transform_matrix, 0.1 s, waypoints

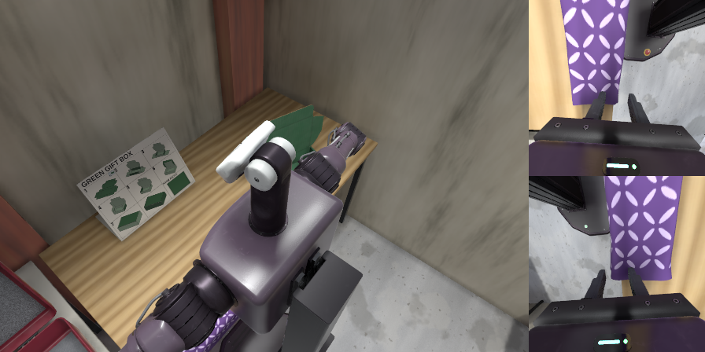R 164 -298 796, -6 0 -100, 100 -1 -6, 40. L 164 286 796, -6 -1 -100, -100 0 6, 40. Base. Camera -177 302 2073, 40 -50 -77, -77 -64 1
right matrix: 0.008 0.998 -0.058 0.164 1.000 -0.008 0.003 -0.298 0.002 -0.058 -0.998 0.796; gripper: 0.040
left matrix: 0.001 -0.998 -0.061 0.164 -1.000 0.000 -0.008 0.286 0.008 0.061 -0.998 0.796; gripper: 0.040
base: 0.000 0.000 0.000

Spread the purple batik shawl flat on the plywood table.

right matrix: 0.007 0.997 -0.077 0.178 1.000 -0.007 0.003 -0.299 0.002 -0.077 -0.997 0.791
left matrix: 0.001 -0.997 -0.079 0.179 -1.000 -0.001 -0.007 0.285 0.007 0.079 -0.997 0.791
